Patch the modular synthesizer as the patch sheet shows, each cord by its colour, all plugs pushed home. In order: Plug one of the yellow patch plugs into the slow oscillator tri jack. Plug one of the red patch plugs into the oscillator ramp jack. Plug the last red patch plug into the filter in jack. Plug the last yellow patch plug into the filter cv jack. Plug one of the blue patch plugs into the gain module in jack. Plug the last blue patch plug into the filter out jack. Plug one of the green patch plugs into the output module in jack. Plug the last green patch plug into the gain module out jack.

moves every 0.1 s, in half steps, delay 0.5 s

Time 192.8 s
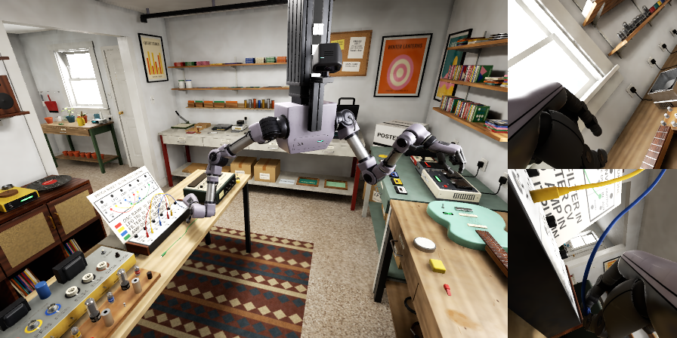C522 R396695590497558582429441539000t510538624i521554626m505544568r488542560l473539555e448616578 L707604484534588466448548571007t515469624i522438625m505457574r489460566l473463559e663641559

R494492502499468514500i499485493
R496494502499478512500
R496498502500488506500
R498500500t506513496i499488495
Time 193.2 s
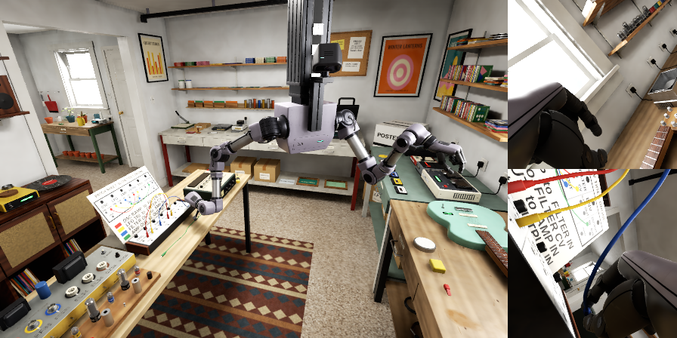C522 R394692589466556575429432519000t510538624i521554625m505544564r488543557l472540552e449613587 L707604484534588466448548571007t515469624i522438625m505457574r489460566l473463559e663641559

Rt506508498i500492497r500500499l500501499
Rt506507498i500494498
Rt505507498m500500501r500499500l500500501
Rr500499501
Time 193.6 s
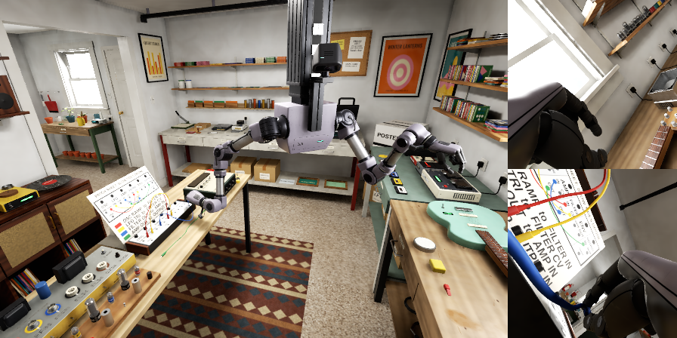C522 R392690589446552566434425505000t510538624i521554625m505545563r488543556l472540551e453614594 L708604484534588466448548571007t515469624i522438625m505457574r489460566l473463559e663641559

Rt502508498
R500500496500498502500 B500500499
R500500492 B500499497
R503500488500498500500 B499499495
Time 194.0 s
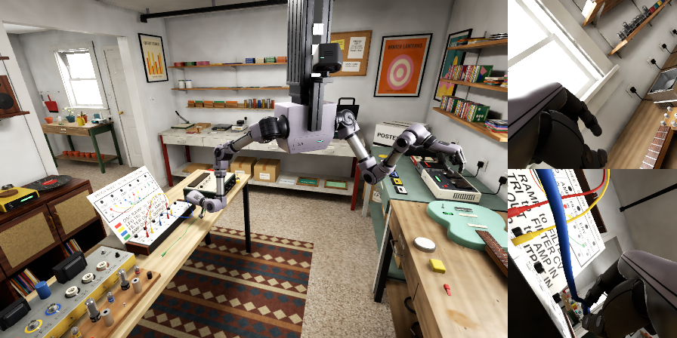C522 R392690589446552565434425504000t512537624i521555626m505545563r488543555l472541551e454614595 L707604484534588466448548571007t515469624i522438625m505457574r489460566l473463559e663641559

R501498484 B499499494
R503500480500498500500 B500499492
R505502474500496500500 B500498490
R505500470500494500500 B499498489
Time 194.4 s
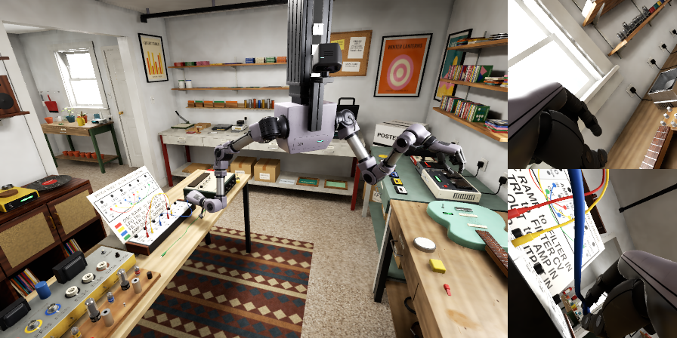C522 R392690589445552565434425504000t512537624i521555626m505545564r488542556l472540552e454615595 L707604484534588466448548571007t515469624i522438625m505457574r489460566l473463559e662641559

R505500470500494500500 B499497487
R506500466500494500500 B499497486
R506500460500494500500 B499497484
R506500458500494500500 B499497483
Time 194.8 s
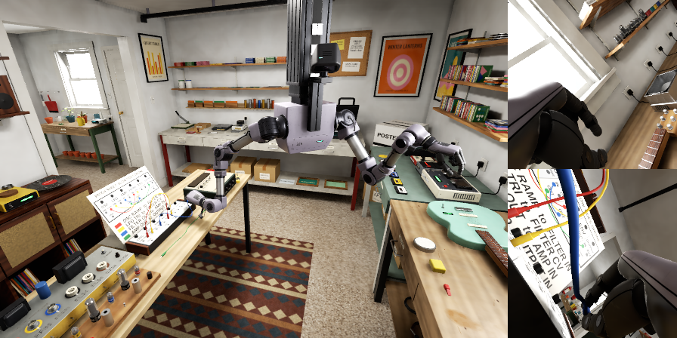C522 R392690589445552565434425504000t512537624i521555626m505545564r488542556l472540552e453615596 L704604481533588465450548572007t515469624i522438625m505457574r489460566l473463559e661641558

R508500456500492500500 B499497482
R508500450500492500500 B498497481
R508500448500492500500 B498496480
R508500448500490500500 B498496479
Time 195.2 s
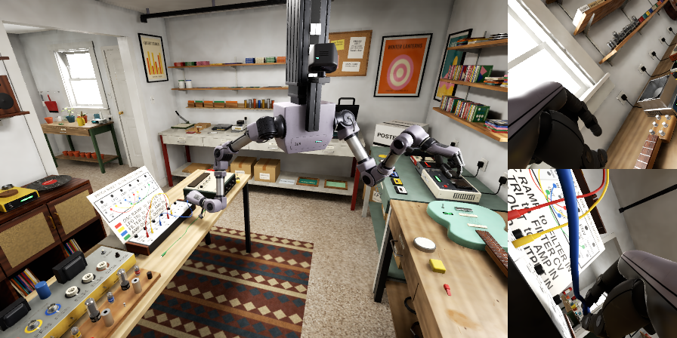C522 R392690588445552565434425504000t512537624i521555626m505545564r488542556l472540552e453617599 L699604475532588464453548574007t515469624i522438625m505457574r489460566l473463559e659641554

R508500446500490500500 B499496478
R510500446500490500500 B499496477
R511500442500490500500 B498496477
R511500442500490500500 B498496476
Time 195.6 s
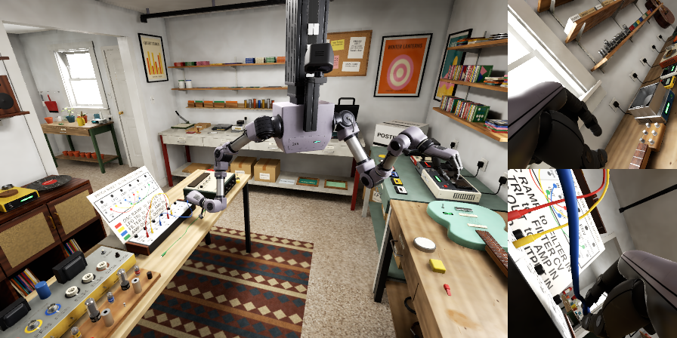C522 R392690588445552565434425504000t512537624i521555626m505545564r488542556l472540552e452619602 L691604468530588462457548577007t515469624i522438625m505457574r489460566l473463559e656641549

R511500442500490500500 B498496476
R511500440500490500500 B499495476
R511500442500490500500 B499495477
R511500440500490500500 B498496476
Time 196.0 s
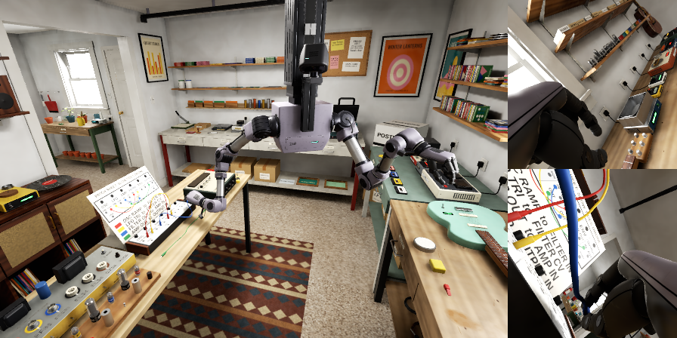C522 R392690588445552565434425504000t512537624i521555626m505545564r488542556l472540552e452623607 L680604460527588460463548580007t515469624i522438625m505457574r489460566l473463559e651641543

R511500442500490502500 B498496476
R511500444498490502500 B498496477
R509500442498490500500 B498496478
R508500446500490500500 B499496478
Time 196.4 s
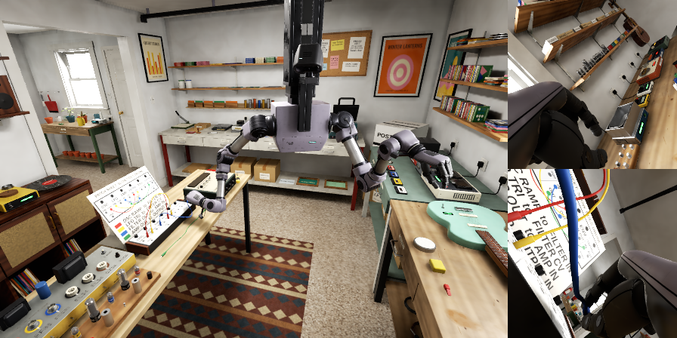C522 R392690588445552565434425504000t512537624i521555626m505545564r488542556l472540552e454627612 L669604452524588459469547582007t515469624i522438625m505457574r489460566l473463559e646641537

R510500448500492500500 B499496478
R508500450500492500500 B499496479
R508500454500492500500 B498496481
R508500456500492500500 B498497483
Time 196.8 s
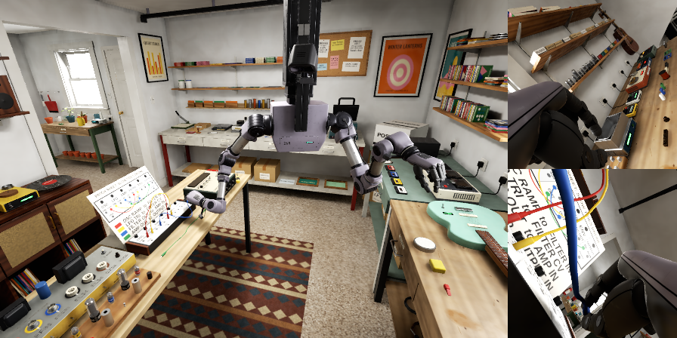C522 R392690588445552565434425504000t512537624i521555626m505545564r488542556l472540552e456633615 L657604446521588457475548584007t515469624i522438625m505457574r489460566l473463559e640641532

R506500458500492500500 B499497483
R508502462500494500500 B499497484
R506500464500494500500 B499497485
R505500470500494500500 B499498488
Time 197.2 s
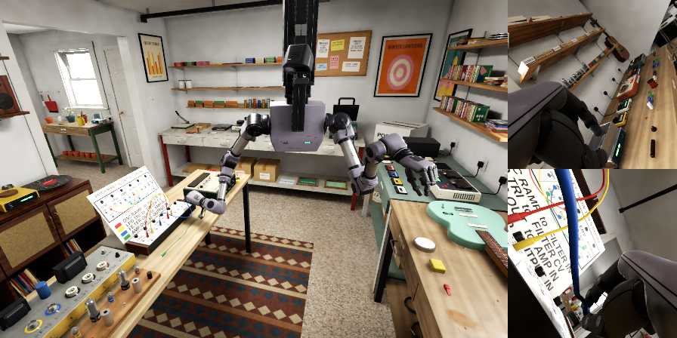C522 R392690588445552565434425504000t512537624i521555626m505545564r488542556l472540552e459637618 L646604440518588456480547586007t515469624i522438625m505457574r489460566l473463559e634641527

R505500474500494500500 B499498489
R505500476 B500498490
R503500482500498500500 B500499492
R501500484500498500500 B500499494
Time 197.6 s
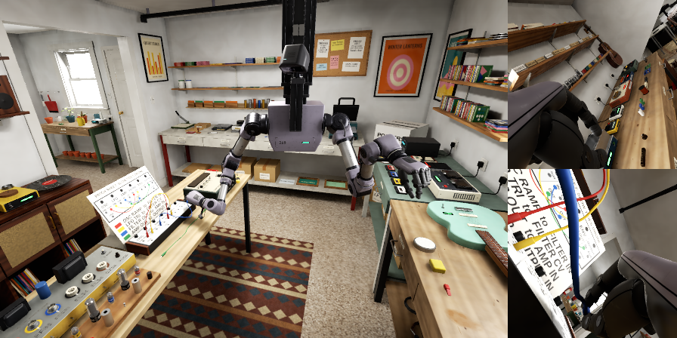C522 R391690588445552565434425504000t512537624i521555626m505545564r488542556l472540552e461641619 L637604437516588455485548587007t515469624i522438625m505457574r489460566l473463559e630641524

R502500490500498500500 B499499496
R500500494 B499499497
R502500500
R502500506 B500500499
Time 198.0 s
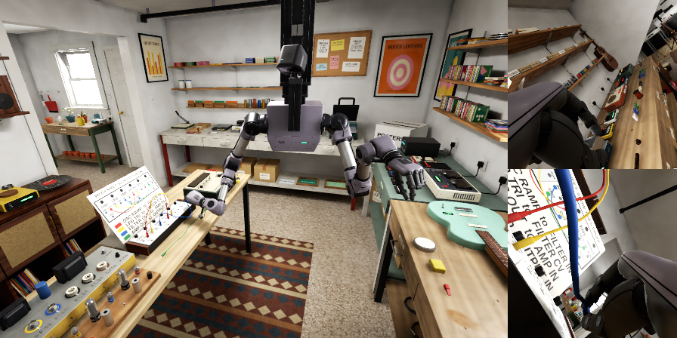C522 R391690588445552565434425504000t512537624i521555626m505545564r488542556l472540552e463643620 L631604434514588454487547587007t515469624i522438625m505457574r489460566l473463559e626641522

R502500502 B501500498
R500500494 B501499496
R503500484500498500500 B500499494
R503500482500496500500 B500499492
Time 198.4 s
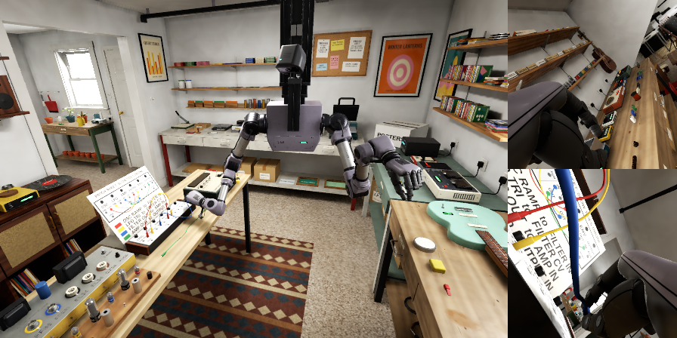C522 R391690588445552565434425504000t512537624i521555626m505545564r488542556l472540552e463644620 L629604434514588454489547587007t515469624i522438625m505457574r489460566l473463559e625641521

R505500480500496500500 B500498490
R505500474500496500500 B500498489
R505500472500494500500 B500498488
R507500468500494500500 B501497486
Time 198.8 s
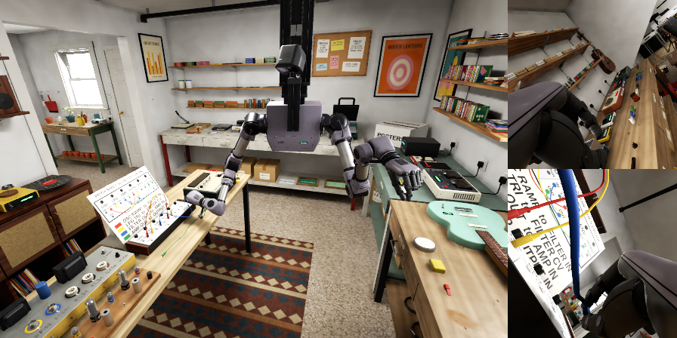C522 R391690588445552565434425504000t512537624i521555626m505545564r488542556l472540552e463644621 L627604433513588454489548587007t515469624i522438625m505457574r489460566l473463559e624641521

R506500466500494500500 B501497485
R506500460500492500500 B500497483
R510500460500492500500t501508497r500500501 B500496482
R510500458500492500500 B501496481
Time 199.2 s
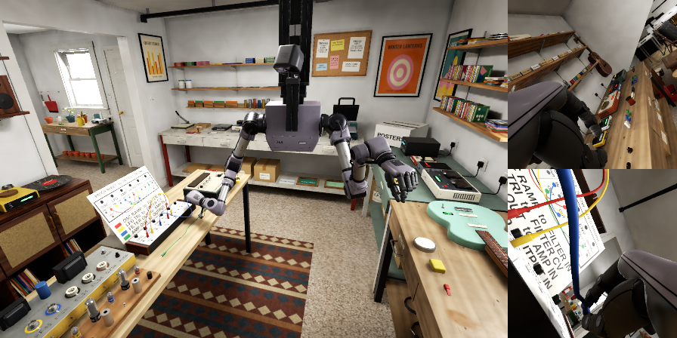C522 R392690589445552565434425504000t512537624i521555626m505545564r488542556l472540552e465645621 L621604431512588454492548588007t515469624i522438625m505457574r489460566l473463559e622641519

R508498452500492502500 B501496480
R510500450498492500500 B500496478
R510500450500490500500 B500496478
R510500450500490500500t503507498 B501496478
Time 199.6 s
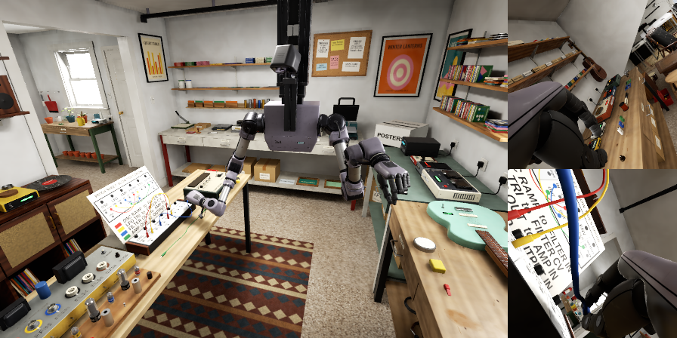C522 R392690589445552565433425504000t512537624i521555626m505545564r488542556l472540552e467648622 L612604428510588453496548588007t515469624i522438625m505457574r489460566l473463559e617641516

R512502447500490500500 B501496477
R510500446500490500500 B501495476
R510500450500490500500 B500495476
R510500446500490500500 B500495476
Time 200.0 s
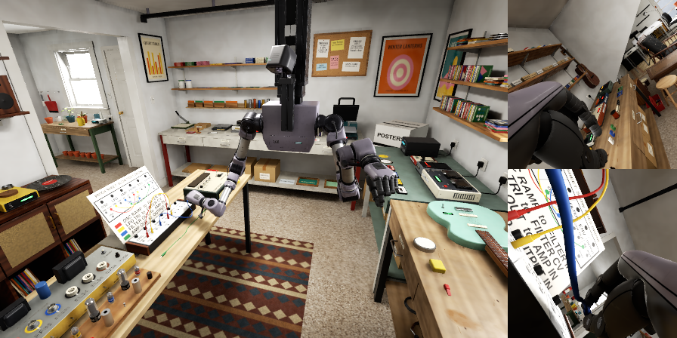C522 R392690589445553565434425504000t511538624i521555626m505545564r488542557l472540552e470651621 L600604425507588452502547588007t515469624i522438625m505457574r489460566l473463559e610641512

R512500447500490500500 B501496476
R513500445498490500500 B501496476
R510500446498490500500 B501495476
R510500450500490500500 B500495477
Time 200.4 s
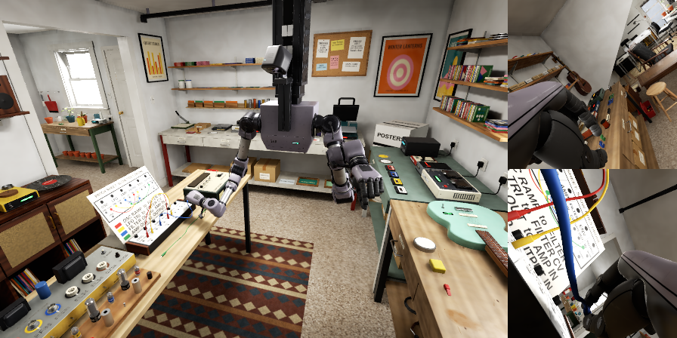C522 R392690588445552565434425504000t511538624i521555626m505545564r488542557l472540552e473653621 L586604422503588452508547588007t515469624i522438625m505457574r489460566l473463559e603641509

R510500448500490500500t504507498 B500496477
R512500451500492500500 B501496478
R510500452500492500500 B501496479
R508500452500492500500 B500496479
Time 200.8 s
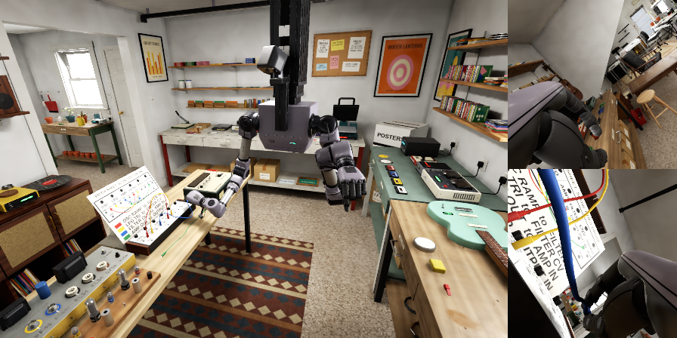C522 R392690588445553565434425504000t511538624i521555626m505545564r488542557l472540552e477655620 L572604420500588452515548587007t515469624i522438625m505457574r489460566l473463559e595641505

R510500458500492500500 B500496480
R510500458500492500500 B501496481
R506500462500492500500 B501497483
R508500464500492500500 B500497484
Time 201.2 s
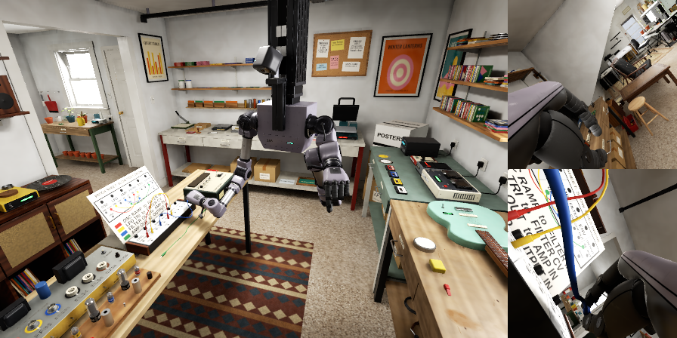C522 R392690588445552565434425504000t512537624i521555626m505545564r488542557l472540552e479657618 L558604420497588452521547586007t515469624i522438625m505457574r489460566l473463559e587641503

R508500466500494500500 B500497485
R505500470500494500500 B500497487
R505500472 B501498488
R505500478500496500500 B501498490
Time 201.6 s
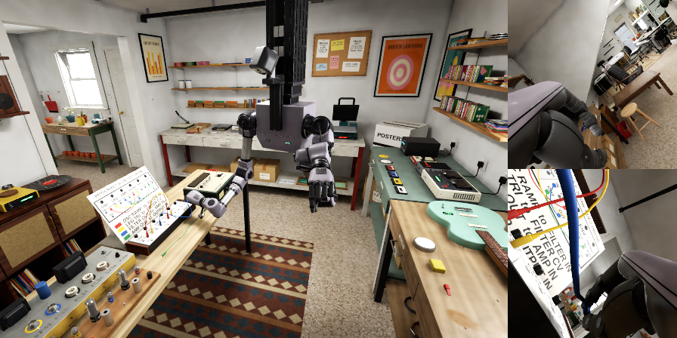C522 R391690588445552565434425504000t512537624i521555626m505545564r488542557l472540552e481657617 L546604420494588452526547584007t515469624i522438625m505457574r489460566l473463559e580641501

R503500480 B500498491
R503500486500498500500 B500499493
R504500490500498500500 B500499495
R502500492 B500499497
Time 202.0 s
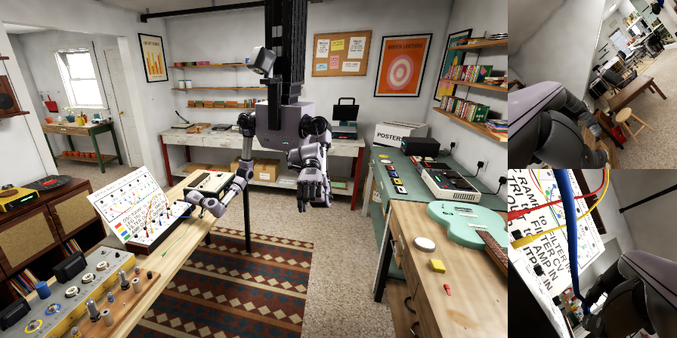C522 R391690588445552565434425504000t512537624i521555626m505545564r488542557l472540552e483657616 L537604421491588453529548583007t515469624i522438625m505457574r489460566l473463559e574641500

hold
R500500498
hold
hold
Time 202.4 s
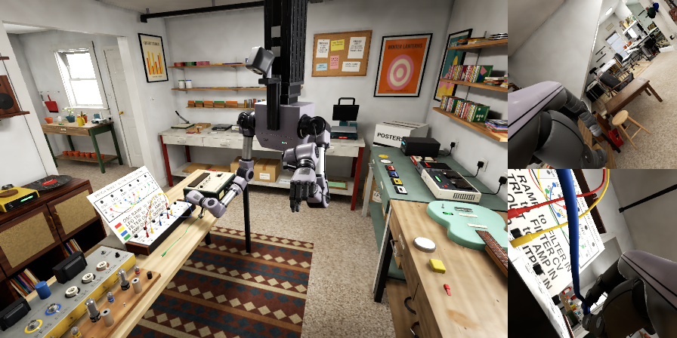C522 R392690589445552566434425504000t512537624i521555626m505545564r488542557l472540552e483657616 L532604421490588453532547582007t515469624i522438625m505457574r489460566l473463559e571641500

R500500500498500500500
R498498494486502497500t503509498i499490496r500500499
R495494486472502495500t503510497i499489495l500500499
R491490480460504494500m500500499
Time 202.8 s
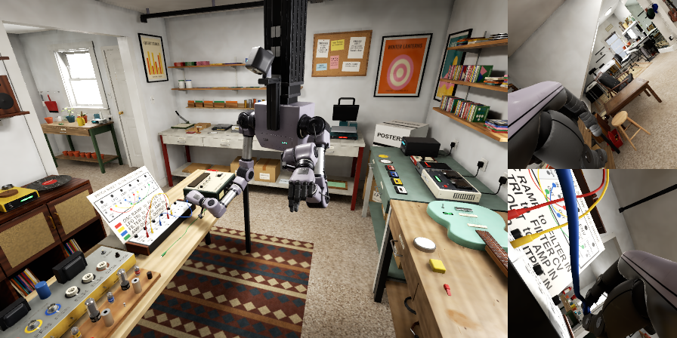C522 R392690588445552565434425504000t512537624i521555626m505545564r488542557l472540552e483657616 L532604421490588453532548582007t515469624i522438625m505457574r489460566l473463559e570641500

R491490478452506494500i499490496r500501499
R491492476450506492500
R491492476448504492500
R493492478450504494500
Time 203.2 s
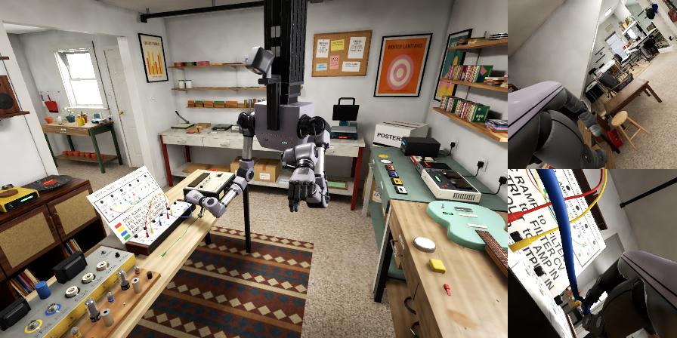C522 R391690587447558562433427510000t512537624i521554626m505545564r488542557l472540552e484657615 L532604421490588453532548582007t515469624i522438625m505457574r489460566l473463559e570641500

R493492480450506492500
R491494480450506492500
R489494479450504492500
R491494480450504492500
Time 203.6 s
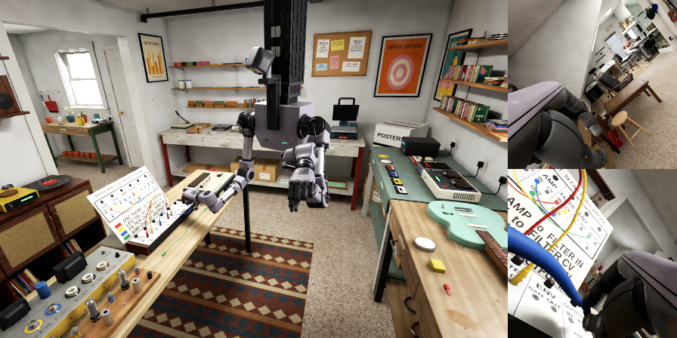C522 R389689581452579539430439537000t511537624i521554625m505545563r488543556l472540551e484657614 L532604421490588453532548582007t515469624i522438625m505457574r489460566l473463559e570641500

R491494480450506492500t504512497i499489496
R493496480450506492500
R491498480450506492500t504510497i499490496
R491498480450504492500t505512496i499487495
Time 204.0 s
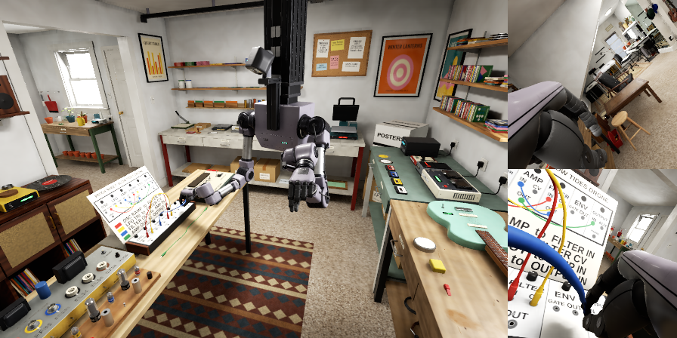C522 R388688575458591507429462559000t511537624i521554625m505545563r488543556l472540551e483657615 L531604421490588453532548582007t515469624i522438625m505457574r489460566l473463559e571641500

R491498478452504494500t504511496i499488495
R489504475460504494500t505514495i499486494
R485512473472502495500t504511496i499489495
R483516471484502497500
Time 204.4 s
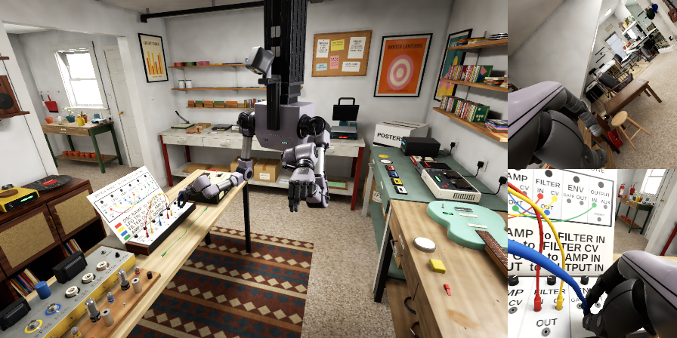C522 R386687569464589474430493571000t511538624i521554626m505545563r488543556l472540551e481657619 L531604421490588453532548582007t515469624i522438625m505457574r489460566l473463559e571641500

R483518473t504510497i499490496
R491510484
R496502496
hold
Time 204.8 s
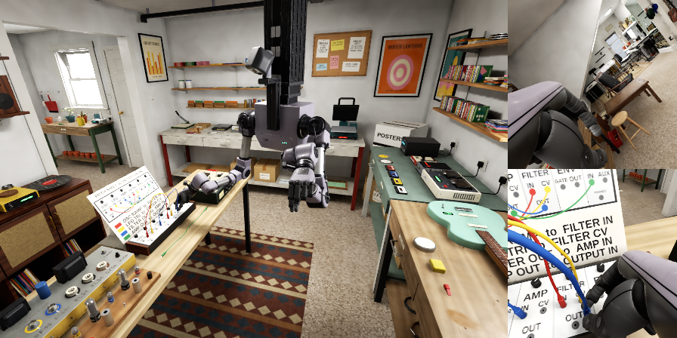C522 R384688563466578447433520572000t511538624i521554625m505545563r488543556l472540551e478657625 L532604421490588453532547582007t515469624i522438625m505457574r489460566l473463559e570641500

R500500500
hold
hold
hold
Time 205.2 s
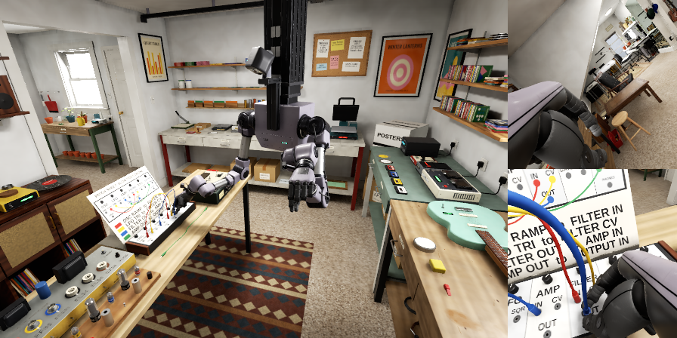C522 R381690558467576444434523571000t511537624i521554625m505545563r488543556l472540551e475656621 L531604421490588453532548582007t515469624i522438625m505457574r489460566l473463559e570641500

R500500498
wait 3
R500504500506498494500
R498506500513498489500
R496506500
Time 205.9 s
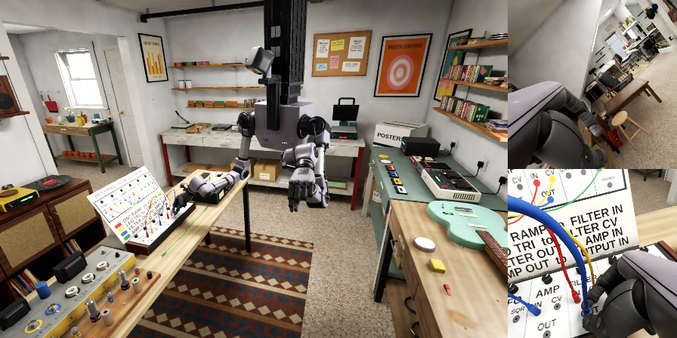C522 R381690558467576444434523571000t511537624i521554625m505545563r488543556l472540551e475656621 L532604421490588453532548582007t515469624i522438625m505457574r489460566l473463559e570641500

R500506502
R502508502502500500500
R500508500
hold
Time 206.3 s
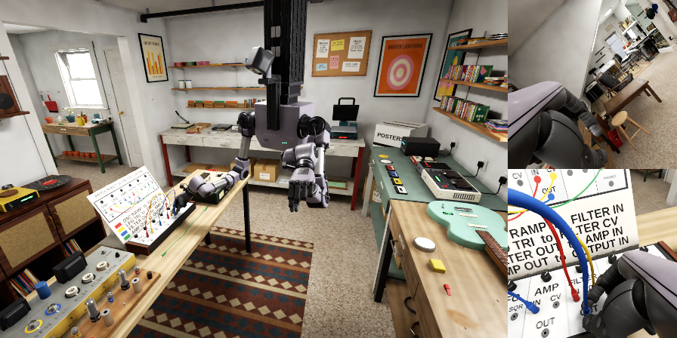C522 R381691558469578446434523571000t511537624i521554625m505545563r488543556l472540551e475656620 L532604421490588453532548582007t515469624i522438625m505457574r489460566l473463559e570641500

hold
hold
hold
hold
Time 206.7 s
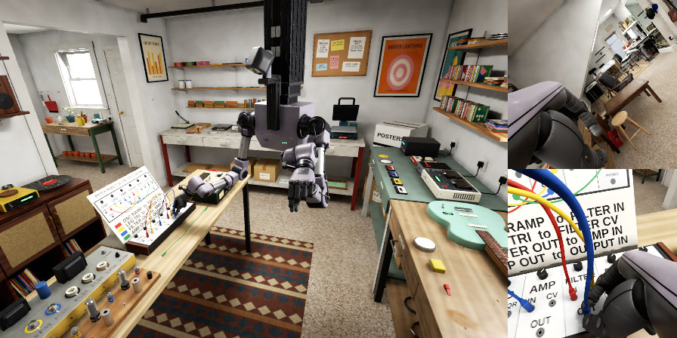C522 R381693559471581449434522572000t511537624i521554625m505545563r488543556l472540551e474656618 L532604421490588453532548582007t515469624i522438625m505457574r489460566l473463559e570641500

R500506500
R502508500t505511497
R502512500t505512497i499489496
R502516500t505515495i499487494
R504516502t505517494i499485493
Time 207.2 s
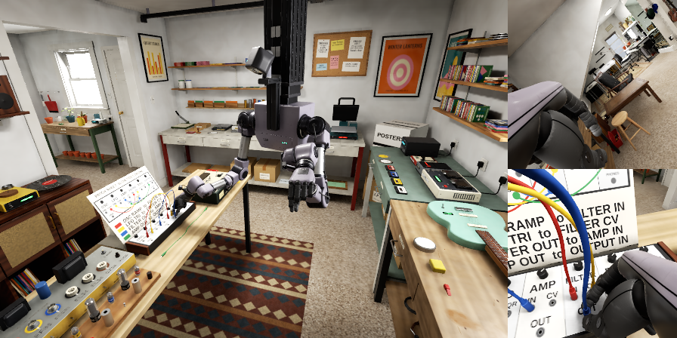C522 R381693559471581449434522572000t511537624i521554625m505545563r488543556l472540551e474656618 L531604421490588453532548582007t515469624i522438625m505457574r489460566l473463559e570641500

R504516502t505519493i499483492
R504518502t505521492i499481491
R504518500t505524491i498479490
hold
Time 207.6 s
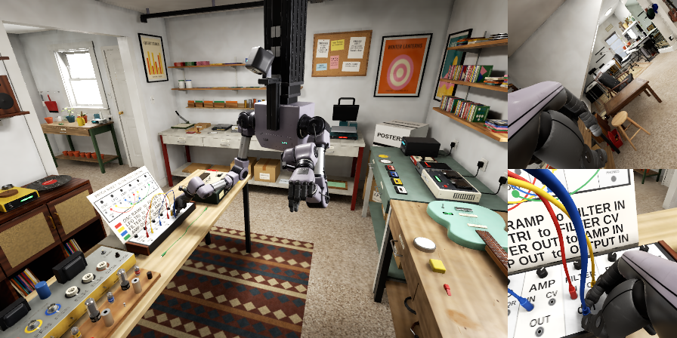C522 R381694559471581449434522572000t512537624i521554625m505545563r488543556l472540551e474656618 L531604421490588453532548582007t515469624i522438625m505457574r489460566l473463559e570641500

Rt505523491
Rt506523491
hold
hold
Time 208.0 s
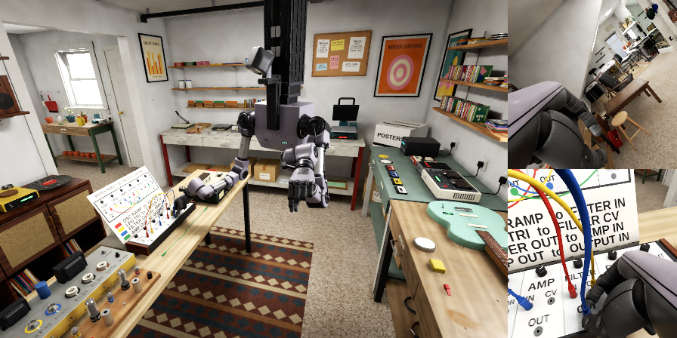C522 R381695558470580448434522572000t512537624i521553625m505545563r488543556l472540551e474656618 L531604421490588453532548582007t515469624i522438625m505457574r489460566l473463559e570641500

hold
R504508500t505516494i499485493
R502502500t501505499i499496499
R500500500t500499500i500501500
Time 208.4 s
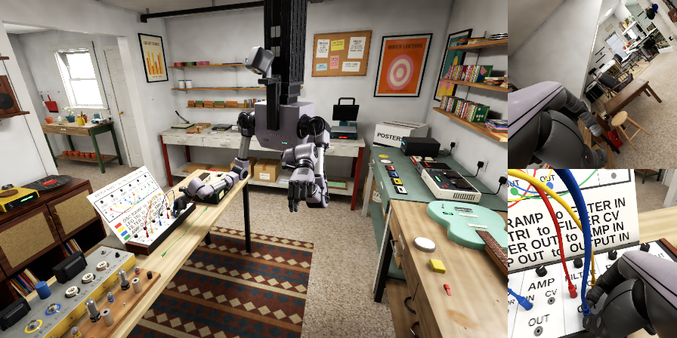C522 R381695558470580448434522572000t511538624i521553625m505545563r488543556l472540551e474656618 L531604421490588453532548582007t515469624i522438625m505457574r489460566l473463559e570641500

R500498500
R502494500t500499500
R502486500i500500499
R500484500t500497500i500501500
R500484500i500501499
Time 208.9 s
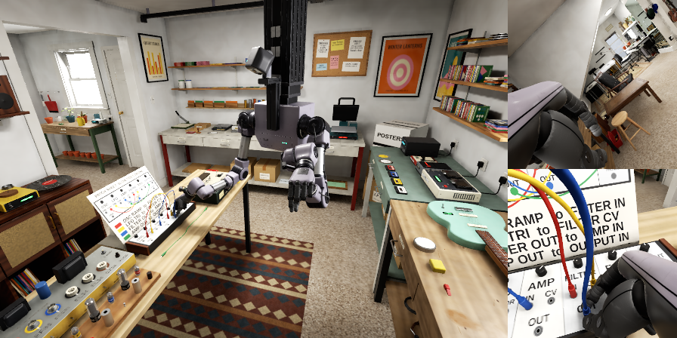C522 R381695558471580448434522572000t511537624i521554625m505545563r488543556l472540551e474656618 L531604421490588453532548582007t515469624i522438625m505457574r489460566l473463559e570641500

Rt500498500
R500498500t501500500i500502500m500499502r500499502l500499502
Rt503501500m500499506r500498506l500499504
Rt503501500r500497507l501498505
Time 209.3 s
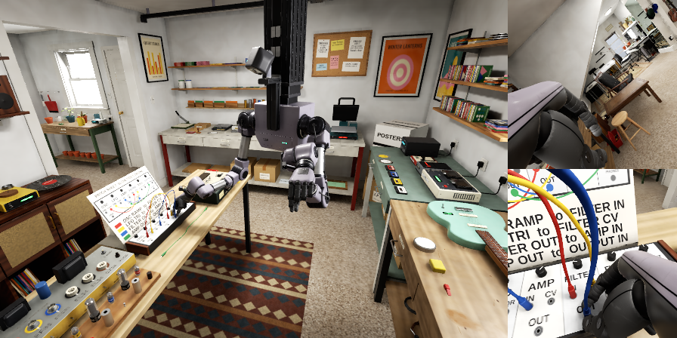C522 R381694559471581449434522572000t510536624i521556626m505545563r488543556l472540551e474656618 L532604421490588453532548582007t515469624i522438625m505457574r489460566l473463559e570641500

Rt504502500i500500501m500500509r500498508l500498507
Rt502505500i499496500
Ri499495500l500500503
Rt500504500i499494499
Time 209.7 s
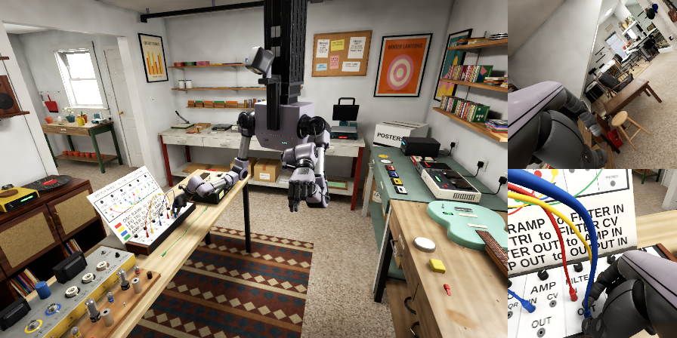C522 R381691559471581449434522572003t511533624i521557625m505545563r488543556l472540551e474656618 L532604421490588453532548582007t515469624i522438625m505457574r489460566l473463559e570641500

Rt501501500i500498500
R500500500t501505498i500494497m500500499r500500499l500500499
Rt501511496i499490495m500500497r500500497l500500497
Rt502514495i499486494
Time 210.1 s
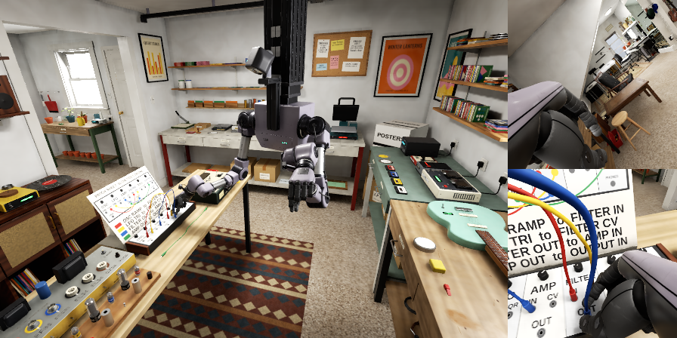C522 R381691559471581449434522572000t515536624i521558626m505544573r489540565l473537559e474656618 L532604421490588453532548582007t515469624i522438625m505457574r489460566l473463559e570641500

Rt502513496m500500497r500500497l500500497
Rm500500497r500500497l500500498
Rm500500497l500500498
R500502500m500500497r500500497l500500498
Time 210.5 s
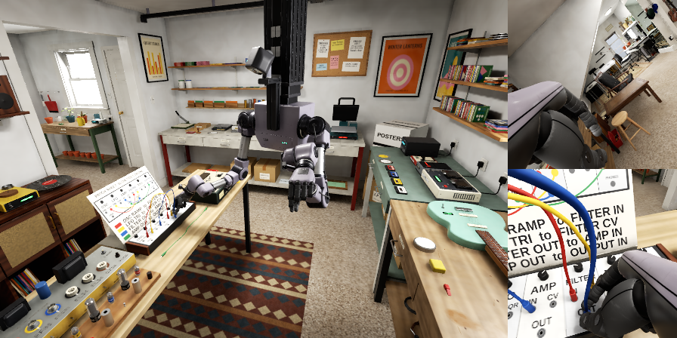C522 R381691559471581449434522572000t515537624i521555626m505544574r489540566l473538560e474656618 L532604421490588453532548582007t515469624i522438625m505457574r489460566l473463559e570641500

R500504500
R502510502m500500497r500501497l500501498
R504516502
R506520502m500500497r500501498l500501498
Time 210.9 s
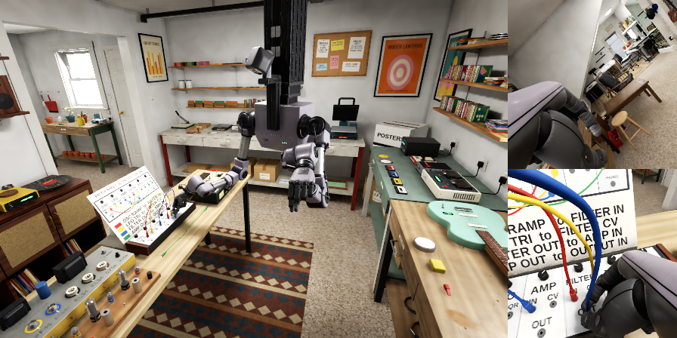C522 R381691559471581449434522572000t514539624i521553625m505544570r489540562l473538556e474656618 L531604421490588453532548582007t515469624i522438625m505457574r489460566l473463559e570641500

R506524502
R508526504
R508526504m500501498r500501499l500501499
R508520504
